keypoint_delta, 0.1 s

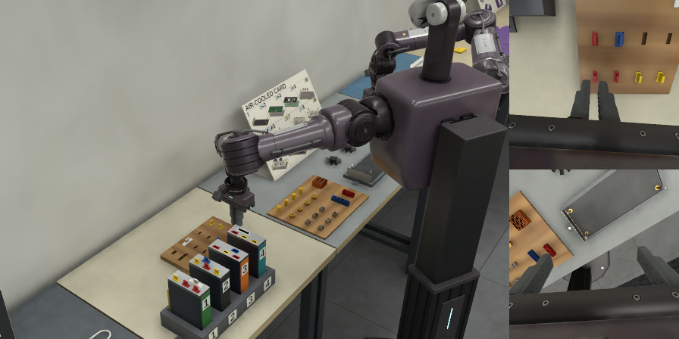R 430 982 1887, 0 100 0, 91 0 42, 110. L -53 1143 1508, 0 100 0, -75 0 67, 10. Base. Camera 1221, 0 53 85, 100 0 0

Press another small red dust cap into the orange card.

R500500500 L503524507496500501506500500 B500500500
